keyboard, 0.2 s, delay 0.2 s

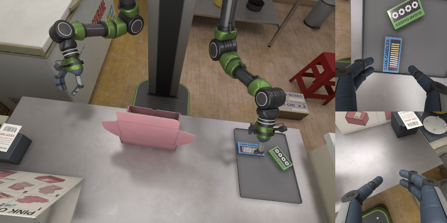R -380 709 520, -30 81 -50, -91 -8 41, 36, tips 0 -27 145, 12 26 147, -12 26 147. L 438 751 320, 17 98 -2, -9 0 -100, 75, tips 0 46 145, 12 -46 146, -12 -45 147. Base. Camera 1624, 7 85 52, 100 -8 0

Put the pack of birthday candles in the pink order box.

L> d1 f31 s1 x5 thumb 0 -5 0 index 0 4 0 middle 0 4 0
